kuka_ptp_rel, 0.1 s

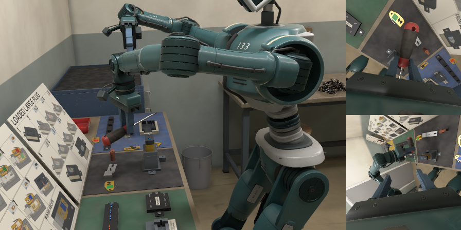R joints 107 63 -87 96 -35 72 34, 451 -176 366, 1 83 -56, 0 -56 -83, 69. L joints 104 18 -106 89 -74 73 97, 478 20 158, 1 -11 -99, 50 -86 10, 26. Torso joints 425. Base. Camera 451 1126 554, -10 -94 -31, -99 12 -4

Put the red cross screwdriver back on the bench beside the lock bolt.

L: PTP_REL {A1 0.19, A2 -1.31, A3 -1.42, A4 -0.90, A5 -0.20, A6 0.68, A7 6.68}
L: GRIP(0.4)
